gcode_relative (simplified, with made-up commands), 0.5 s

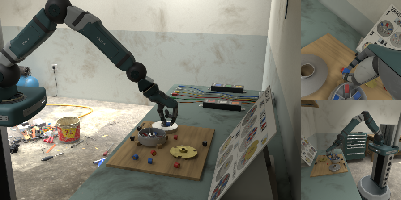R 701 22 902, 3 14 -99, 98 -18 1, 2, tips 15 34 124, 16 59 125, 6 44 67. Base. Camera 773 -1189 1382, -11 95 -31, 99 12 0

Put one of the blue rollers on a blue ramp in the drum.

G91 G1 X-49.8 Y-15.6 Z-14.7 A-1.0 B0.5 C-0.5 S0.0
